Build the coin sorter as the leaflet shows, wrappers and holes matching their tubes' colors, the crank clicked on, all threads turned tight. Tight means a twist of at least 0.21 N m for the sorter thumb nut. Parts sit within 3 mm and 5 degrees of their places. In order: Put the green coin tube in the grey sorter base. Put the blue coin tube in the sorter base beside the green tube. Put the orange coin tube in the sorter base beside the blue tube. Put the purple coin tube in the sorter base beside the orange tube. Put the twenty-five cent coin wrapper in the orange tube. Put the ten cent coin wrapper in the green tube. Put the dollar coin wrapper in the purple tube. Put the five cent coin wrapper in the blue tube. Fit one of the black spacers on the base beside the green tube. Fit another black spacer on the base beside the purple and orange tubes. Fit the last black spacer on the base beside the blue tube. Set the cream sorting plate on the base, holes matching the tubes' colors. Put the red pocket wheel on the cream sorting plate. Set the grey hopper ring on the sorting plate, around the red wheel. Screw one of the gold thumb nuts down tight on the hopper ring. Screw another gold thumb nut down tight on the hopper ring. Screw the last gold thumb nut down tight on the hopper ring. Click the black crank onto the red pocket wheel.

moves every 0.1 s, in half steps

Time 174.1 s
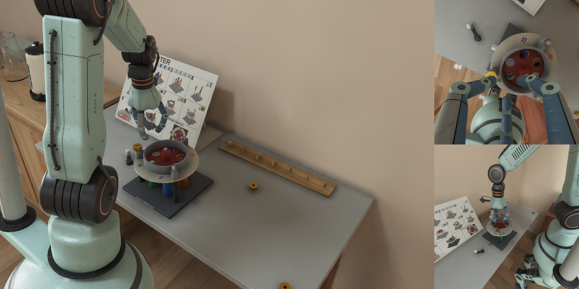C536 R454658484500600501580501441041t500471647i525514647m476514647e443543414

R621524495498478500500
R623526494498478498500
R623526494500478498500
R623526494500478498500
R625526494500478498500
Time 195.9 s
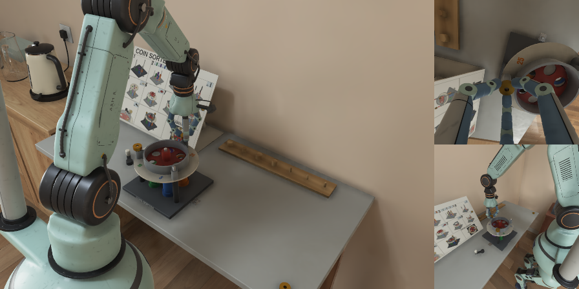C536 R477671499500600501422500438023t500481647i517508646m482511646e454553436

R498500500500618500500t500518492i481491489m519487489
R498500500500618500500t500516492i481491489
R498500500502616500500i480492489m517486489
R498500502502618500500
R500498502500618500500
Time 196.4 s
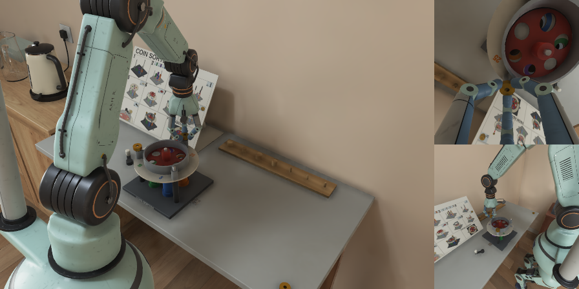C536 R477672499501600502414500551020t500483646i516507645m484511646e454552435

R500500502500618500500
R500500504502616500500
R502498502502618500500i480493489m517486489
R502500502502616500500
R502500504502618500500
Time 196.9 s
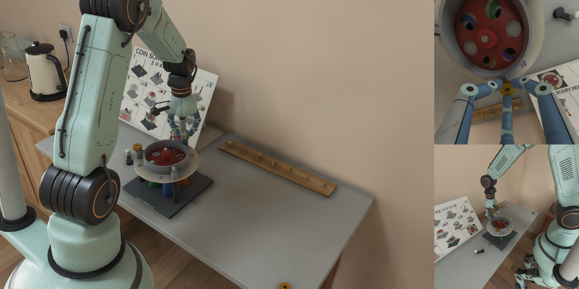C536 R476672499502600501496499600020t500484646i517508645m484511646e453552435

R504498502502616500500i480494489m516485489
R504500502502618500500
R504500502502618500500
R506498501502616500500
R506500501500618500500
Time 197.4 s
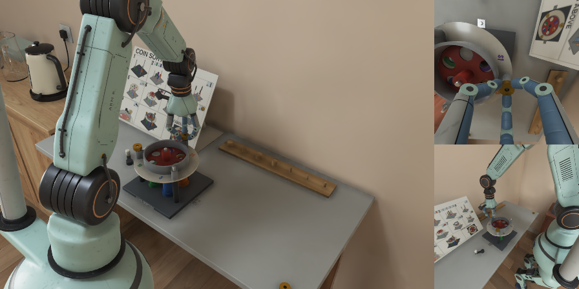C536 R476672499502600500592498539020t500483646i516508645m483510646e454553436

R504500498500618500500i480495490
R504500498502618500500
R504500496502618500500
R504500496500616500500
R502500496500618500500
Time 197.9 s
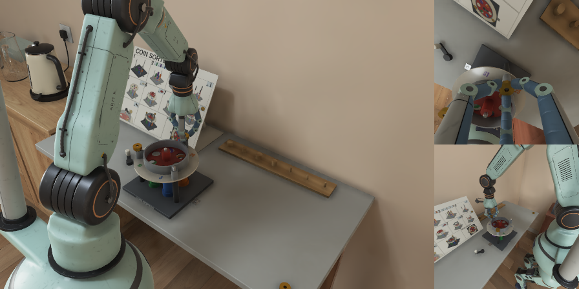C536 R476672500501600500576499435020t500483646i515508645m483509646e454553437

R502500496500618500500
R500500496500620500500
R500500496500608500500
R500500496500568500500
R498498498500524500500
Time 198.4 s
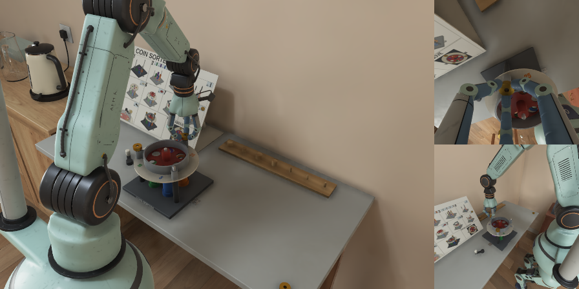C536 R477672499500600500491500400020t500483646i515509645m482509646e454553436

hold
R498500498
Rt500513494i486495493m514490492
R498498498498496500500t500504498i495498498m505496498
R498500498498494500500t500499500i501501500m499500500
R498500498500492500500t500497500i503502500m497501500
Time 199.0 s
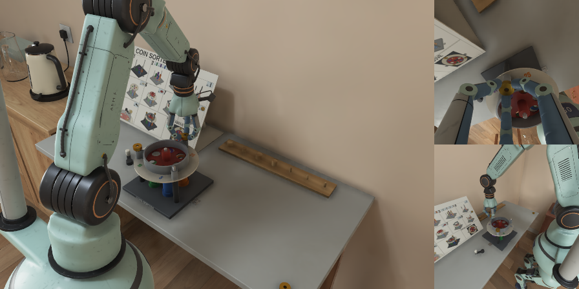C536 R477672499500600500491500400022t500481647i516509646m481510646e454553436

R498500498500484500500t500496500i504503500m496502500
R498500498500446500500i503502500m497502500
R500500500500404500500i501501500m500501500
R500500500500386498500t500498500m501500500
R500500500498382498500t500498500i501500500m501500500
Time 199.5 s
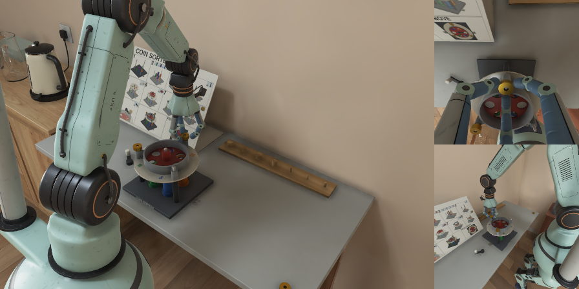C536 R477672499500600500541500409030t500478647i519511646m478511646e454553436

R500500500498384500500t500498500i502501501
R500500500500384500500m500501501
R500500500500384500500
R500500500498382500500
R500500500498382500500
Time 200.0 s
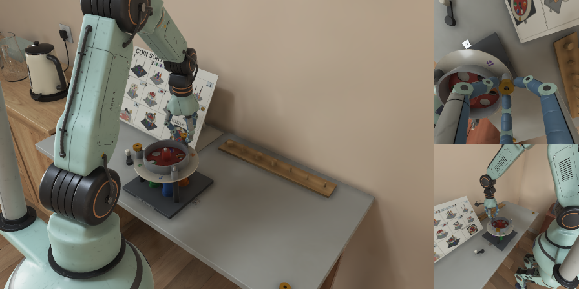C536 R477672499502600500600498495033t500475647i521512647m479512647e454553436

R500500500500382500500
R500500500500384500500
R500500500498384500500
R500500500498382500500
R500500500500382500500
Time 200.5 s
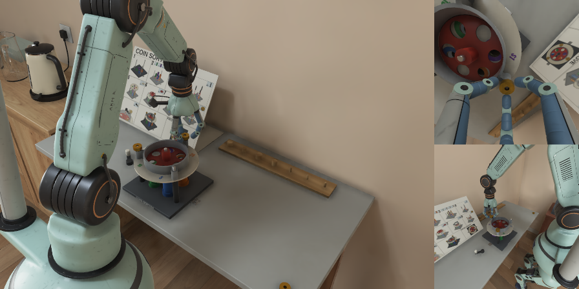C536 R477672499502600501540499592033t500475647i521512647m479512647e454553436

R500500500500382500500
R500500500500382500500
R500500500500384500500
R502500500500384498500
R502500500498382498500
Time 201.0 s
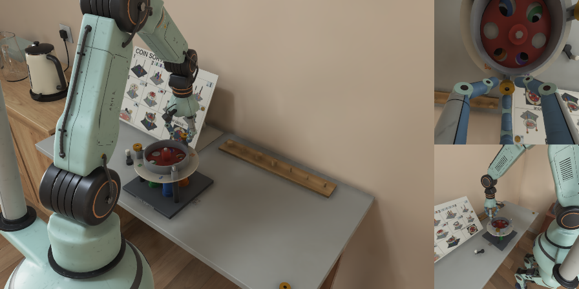C536 R477672499501600502445499583033t500475647i521512647m479512647e454552435

R500500500498382500500
R500500502500382500500
R500500500500380500500
R500500500500384500500
R500500500500384498500
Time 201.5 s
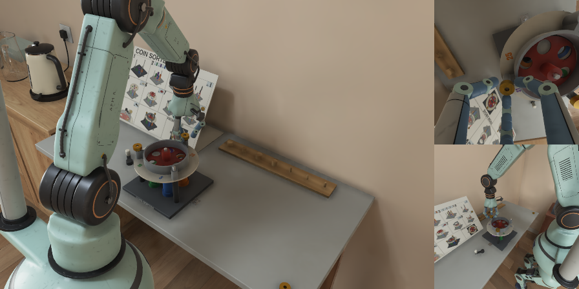C536 R477672499500600502403500477033t500475647i521512647m479512647e454553436

R500500500500382498500
R500500500498392500500
R500500500498432500500
hold
hold
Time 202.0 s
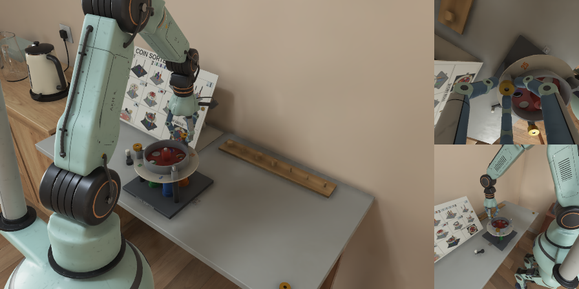C536 R477672499500600500444500417033t500475647i521512647m479512647e454553436

hold
R500500500500504500500t500505500i496498500m505497500
R500500500500506500500
R500500500500506500500t500505500i496497500m505497500
R500500500500514500500t500505500i496497500m501499499
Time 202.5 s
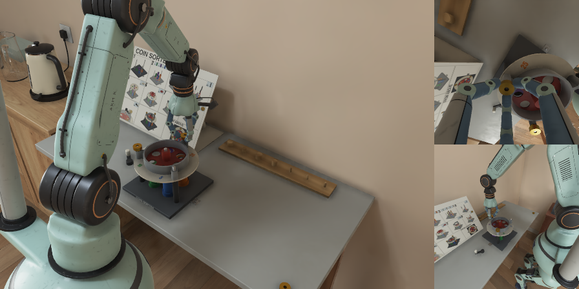C536 R477672499500600500442500419025t500480647i518510647m482511648e454553436

R500500500500554500500t500501500i496497500
R500500500502594500500t500504498i495498498m507496497
R500502498502614500500t500510495i487494493m515491493
R500500500500618500500t500516492i480492488m521487489
R500500500500618500500t500516492i479492488m522487488
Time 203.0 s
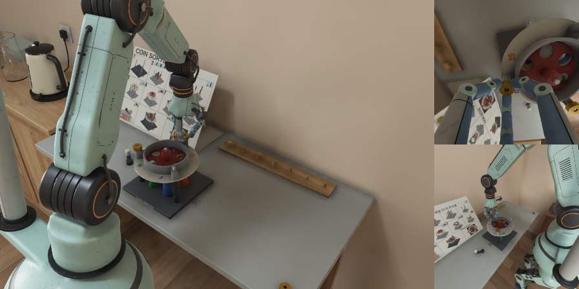C536 R477672499500600501401501488020t500482646i517507646m484510647e454553436

R500500500502616500500
R500500500502618500500m520486488
R500500502500618502500i478494488
R500500502500616502500t500514493
R502500502500616500500
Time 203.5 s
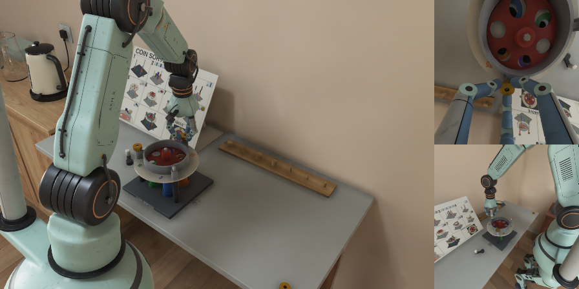C536 R476672499501600502443499582020t500483646i517507646m484510647e454552436

R502500502500620500500
R502500502502620500500
R502500502502618500500i477495488m519485488
R502500502500618500500
R504500502500618500500
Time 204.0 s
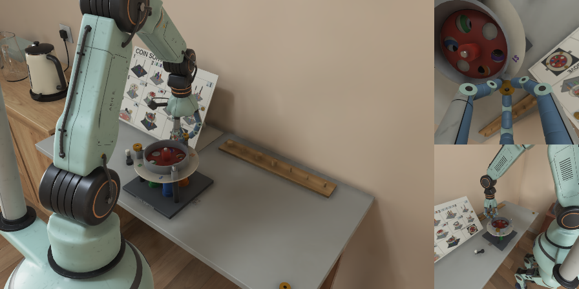C536 R476672499502600500548499588020t500482646i516507646m484510647e454553436

R504500500502618500500
R504500500502618500500i477496488
R504500498500616500500
R504500498500618500500
R504500498502618500500
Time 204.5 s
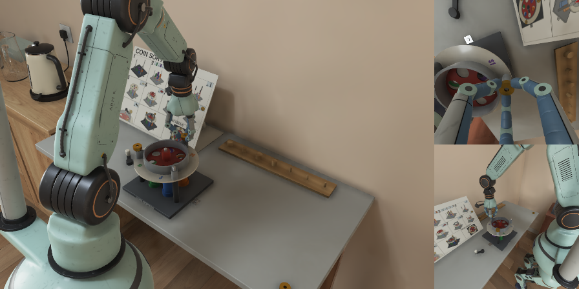C536 R476672499502600499600498496020t500482646i516507646m483509647e454553437

R502500498502618500500
R502500498500618500500
R502500496500616500500
R502500496502620500500
R500500496502616500500i478496489m521488488
